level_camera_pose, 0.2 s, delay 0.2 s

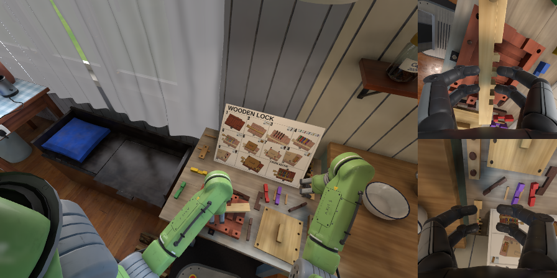R 400 699 294, 8 98 15, -97 4 25, 30, tips 18 -23 130, 18 23 131, -18 23 131, -18 -23 130. L 26 777 264, 0 100 9, -4 -9 100, 25, tips 18 22 130, 18 -20 129, -18 -21 130, -18 21 130. Base. Camera 1661, 0 78 63, 100 0 0
R600675323508598515403504525030t500500500i500500500m500500500r500500500 L506694316500600509496491600025t500500500i500500500m500500500r500500500 B500500500

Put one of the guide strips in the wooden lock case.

Ri500501500m500501500r500501500 L503696312504599510534489594010t500491496i500515492m500517491r500482491
